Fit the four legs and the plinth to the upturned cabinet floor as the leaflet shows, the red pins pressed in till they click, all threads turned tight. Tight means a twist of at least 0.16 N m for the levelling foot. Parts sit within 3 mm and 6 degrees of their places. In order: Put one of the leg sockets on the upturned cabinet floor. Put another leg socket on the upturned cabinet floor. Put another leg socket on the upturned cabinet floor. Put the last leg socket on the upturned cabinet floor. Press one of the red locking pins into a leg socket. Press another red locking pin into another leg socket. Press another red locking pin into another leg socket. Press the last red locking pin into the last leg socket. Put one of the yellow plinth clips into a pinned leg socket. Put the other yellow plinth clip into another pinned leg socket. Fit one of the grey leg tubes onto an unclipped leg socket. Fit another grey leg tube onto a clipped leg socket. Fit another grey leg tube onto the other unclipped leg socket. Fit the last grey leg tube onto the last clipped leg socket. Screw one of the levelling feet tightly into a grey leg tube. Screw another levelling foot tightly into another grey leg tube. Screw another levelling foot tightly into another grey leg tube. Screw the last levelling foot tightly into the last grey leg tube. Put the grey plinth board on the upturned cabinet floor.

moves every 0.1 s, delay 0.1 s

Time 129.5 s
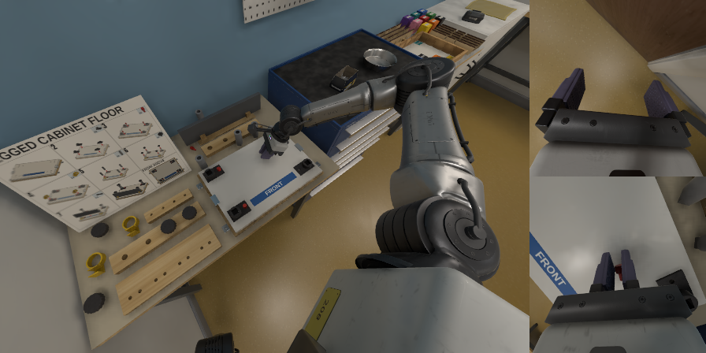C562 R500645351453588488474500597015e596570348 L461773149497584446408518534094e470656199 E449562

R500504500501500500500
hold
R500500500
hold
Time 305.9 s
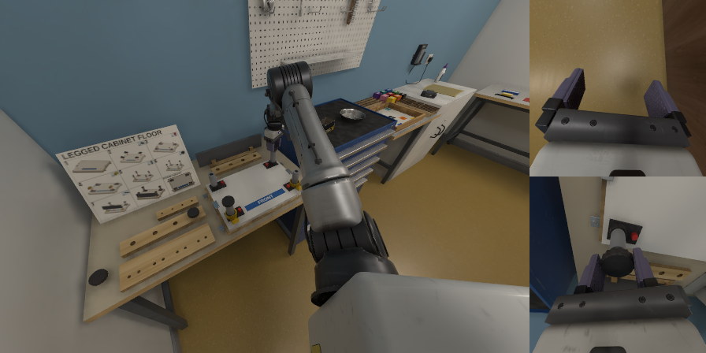C543 R512629438499600500434500425046e516536371 L514777138527584454404518477094e494661186 E415544

R500501500500550500500
R500501500500547500500
R499501500500530501500
R499501500500511501500
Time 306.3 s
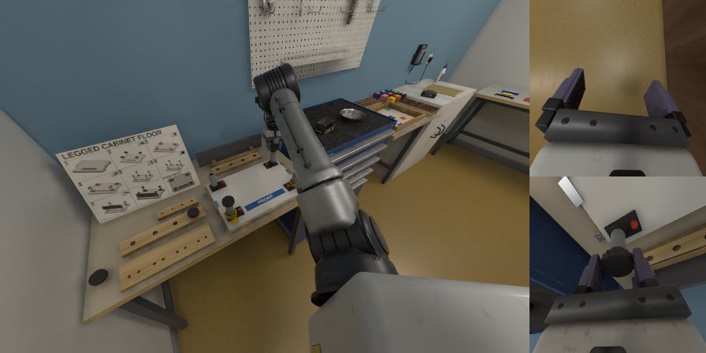C543 R512629438500600500401500486046e508539370 L514777138527584454404518477094e494661186 E415544

hold
hold
R499501500500500501510
hold
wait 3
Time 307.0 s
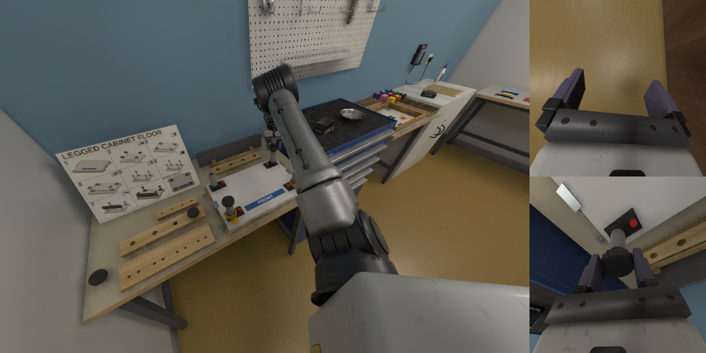C543 R512629438499600500401499488049e507539370 L515777138527584454404519477094e494661186 E415544

hold
R501500500500496500500
R501500500501475499500
R500500500501453499500
